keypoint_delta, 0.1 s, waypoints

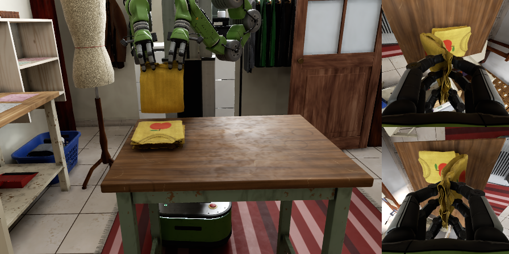R -168 162 1160, 17 90 -40, 2 40 91, 2, tips 18 -8 145, 18 10 145, -18 8 144, -18 -9 145. L -65 161 1157, -18 90 -39, -2 -40 -91, 2, tips 19 9 145, 18 -8 144, -18 -9 145, -18 9 145. Base. Camera 1182, -1 33 94, 100 3 0

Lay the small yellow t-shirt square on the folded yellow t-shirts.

R499504496501504507500500499t500525483i500461473m500464475r500537474 L499504496500503508499499500t500473484i500537474m500537474r500463474 B500500500
